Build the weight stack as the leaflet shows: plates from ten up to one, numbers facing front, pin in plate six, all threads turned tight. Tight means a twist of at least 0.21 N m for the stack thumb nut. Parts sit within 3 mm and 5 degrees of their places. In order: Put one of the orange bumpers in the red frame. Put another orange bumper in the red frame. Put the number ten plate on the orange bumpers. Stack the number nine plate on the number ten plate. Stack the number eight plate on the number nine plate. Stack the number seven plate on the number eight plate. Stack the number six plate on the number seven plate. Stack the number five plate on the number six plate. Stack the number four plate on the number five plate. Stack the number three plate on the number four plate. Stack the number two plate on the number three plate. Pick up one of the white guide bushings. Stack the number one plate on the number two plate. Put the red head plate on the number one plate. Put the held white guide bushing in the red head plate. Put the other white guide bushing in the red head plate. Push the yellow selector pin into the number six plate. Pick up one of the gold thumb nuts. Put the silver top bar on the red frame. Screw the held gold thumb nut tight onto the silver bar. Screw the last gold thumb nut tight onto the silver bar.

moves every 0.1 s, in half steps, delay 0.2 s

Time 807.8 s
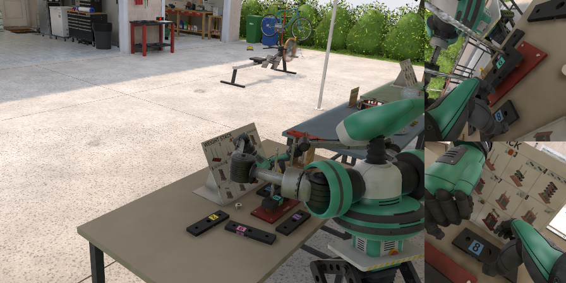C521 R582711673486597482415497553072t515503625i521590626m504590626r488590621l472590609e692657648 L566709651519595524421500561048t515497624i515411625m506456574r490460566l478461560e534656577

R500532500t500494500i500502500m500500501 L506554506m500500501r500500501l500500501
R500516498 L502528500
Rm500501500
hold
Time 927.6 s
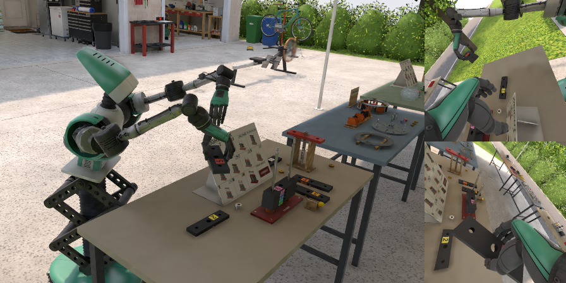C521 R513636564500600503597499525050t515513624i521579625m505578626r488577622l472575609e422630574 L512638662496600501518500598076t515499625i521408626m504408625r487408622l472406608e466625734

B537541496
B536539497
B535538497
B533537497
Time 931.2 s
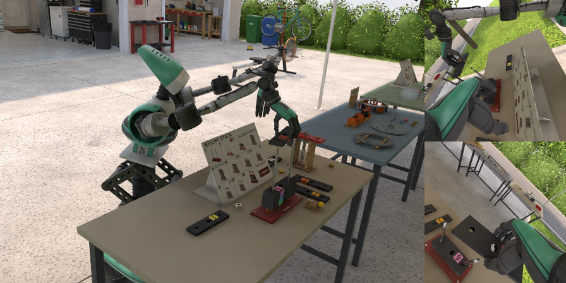C521 R579632614502600502590499456050t516513624i521579625m505578626r488577622l472575609e479623625 L563638702496600501521500598076t515499625i521408626m504408625r487408622l472406608e517625774

R503488508500510500500
hold
hold
hold
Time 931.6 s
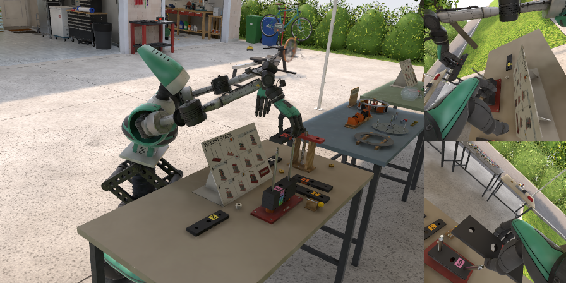C521 R582631616503600502583499444050t516513624i521579626m505578626r488577622l472575609e484621632 L563638701496600501521500598076t515499625i521408626m504408625r487408622l472406608e517625774

hold
B501501500
B505507500
B512518499
B519527499
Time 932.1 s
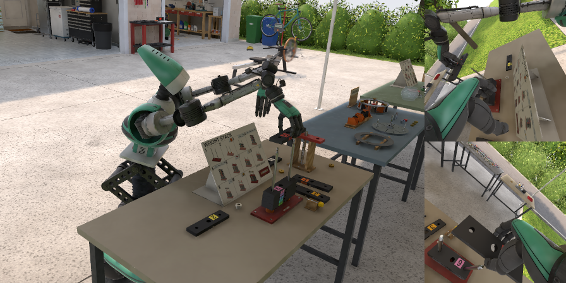C521 R582631616503600502583499444050t515513624i521579626m505578626r488577622l472575609e484621633 L563638701496600501521500598076t515499625i521408626m504408625r487408622l472406608e518625775

B520529499
B516523500
hold
hold
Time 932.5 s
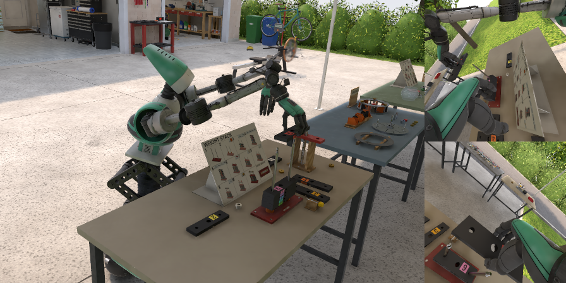C521 R591631626503600502583499444050t515513624i521579626m505578626r488577622l472575609e493621642 L572638711496600501521500598076t515499625i521408626m504408625r487408622l472406608e527625784

hold
hold
hold
hold
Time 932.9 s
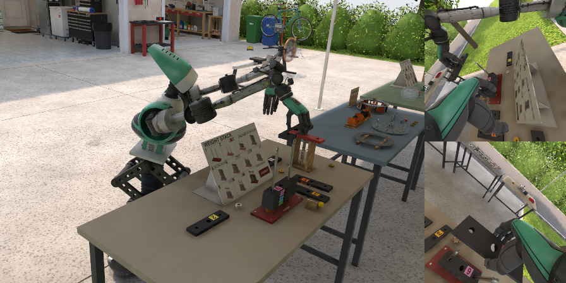C521 R591631625503600502583499444050t515513624i521579626m505578626r488577622l472575609e493621642 L572638711496600501521500598076t515499625i521408626m504408625r487408622l472406608e527625784

hold
hold
hold
hold
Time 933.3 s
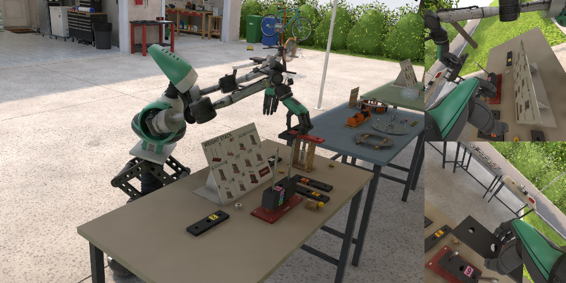C521 R592631627503600502583499444050t515513624i521579626m505578626r488577622l472575609e493621642 L573638712496600501521500598076t515499625i521408626m504408625r487408622l472406608e527625784

R498492504
R498506504
R496518502
R494528500t500539489m500487496r501495500
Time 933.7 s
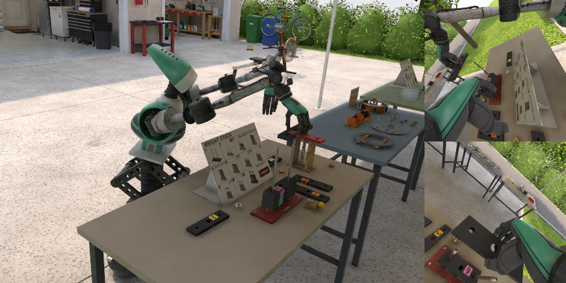C521 R591631626503600502583499444050t515513624i521579626m505578626r488577622l472575609e493621642 L572638711496600501521500598076t515499625i521408626m504408625r487408622l472406608e527625784

R494524500
R494512502
hold
Rt502539489r500493499
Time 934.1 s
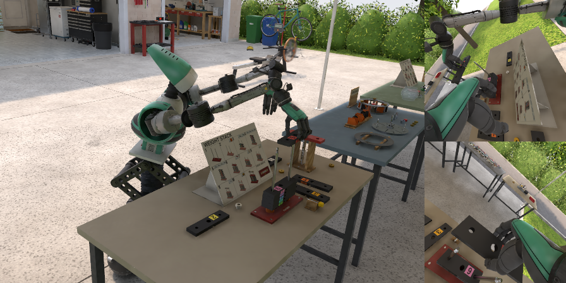C521 R591637626503600502583499444050t514514624i521579626m504578626r488577622l472575609e491625637 L573638711496600501521500598076t515499625i521408626m504408625r487408622l472406608e527625784

hold
R496490502
hold
hold
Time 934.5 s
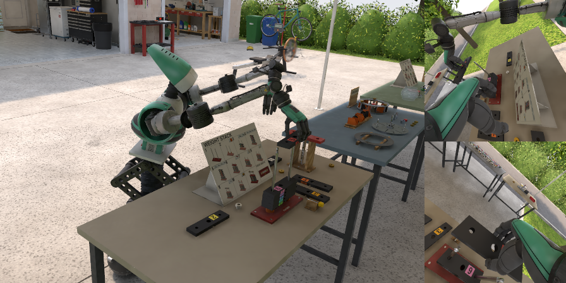C521 R591638626503600502583499444050t514514624i521579626m504578626r488577622l472575609e491625637 L573638711496600501521500598076t515499625i521408626m504408625r487408622l472406608e527625784

hold
hold
R485496513498502502500t503539489
R472502522498504504500
R462508527498506506500
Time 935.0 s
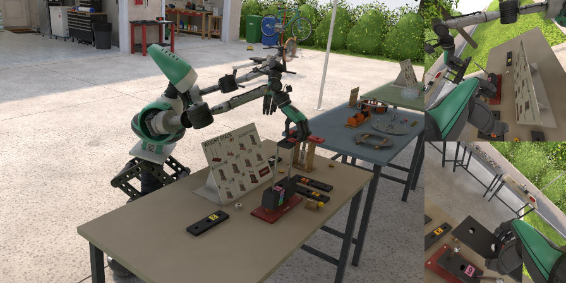C521 R591638626503600502583499444050t514514624i521579626m504578626r488577622l472575609e491625636 L573638711496600501521500598076t515499625i521408626m504408625r487408622l472406608e527625784

R462512525498506506500
R475520518
R487526509
R496526504
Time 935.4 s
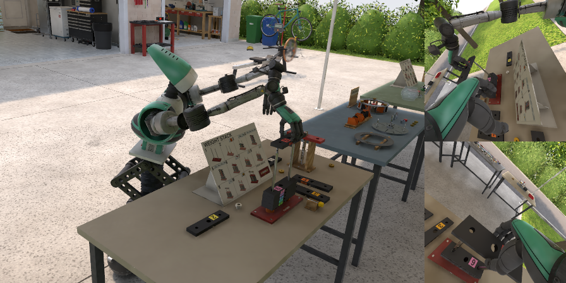C521 R585642630500600500581500441050t514514624i521579626m504578626r488577622l472575609e487627632 L573638711496600501521500598076t515499625i521408626m504408625r487408622l472406608e527625784

R498524502e493506491
R498516502
R496508502
R496504502
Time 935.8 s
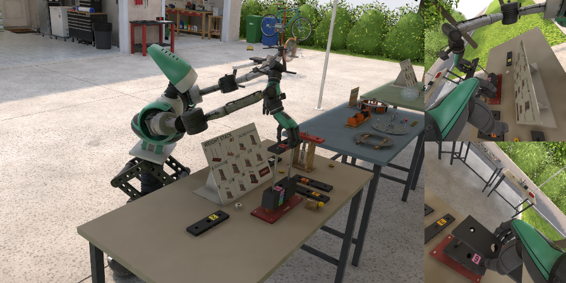C521 R584649631499600500581501441050t514514624i521579626m504578626r488577622l472575609e485629629 L573638711496600501521500598076t515499625i521408626m504408625r487408622l472406608e527625784

hold
hold
R496488504
R496488504
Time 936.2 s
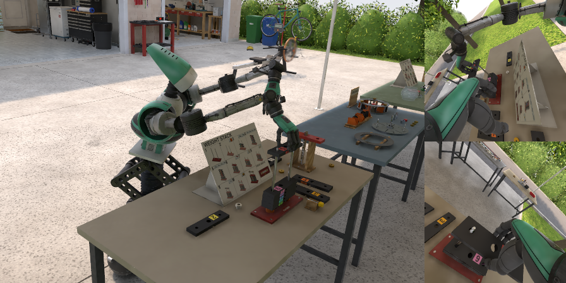C521 R584652631499600500581501441050t514514624i521579626m504578626r488577622l472575609e485630628 L573638711496600501521500598076t515499625i521408626m504408625r487408622l472406608e527625784

R496502504t504539489m500486496
R496520502
R496548502
R496570502
